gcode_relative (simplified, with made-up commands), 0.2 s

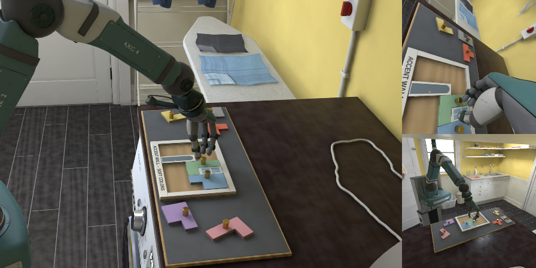R 608 -1 1112, -9 -25 -96, 93 33 -17, 20, tips 15 30 124, 24 64 125, 6 64 125. Base. Camera -24 -808 1809, 52 67 -53, 81 -58 5

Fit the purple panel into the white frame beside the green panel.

G91 G1 X-30.8 Y-28.5 Z4.0 A0.5 B2.8 C-4.4 S20.2
